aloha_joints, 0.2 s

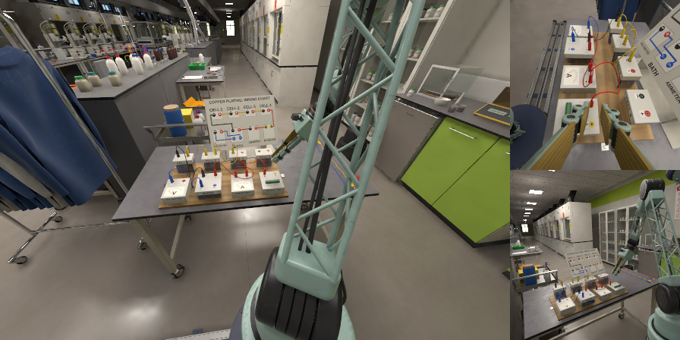R joints 74 24 121 42 56 -139, 361 -477 170, 48 33 -81, 56 -83 -1, 26. Torso joints 25. Base. Camera 31 141 646, 46 -62 -63, -80 -60 0
[1.293, 0.426, 2.114, 0.735, 0.975, -2.429, 0.15, 0.025, 0.000, 0.000, 0.000]

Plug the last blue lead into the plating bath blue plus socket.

[1.247, 0.325, 2.115, 0.623, 0.896, -2.173, 0.15, 0.025, 0.000, 0.000, 0.000]
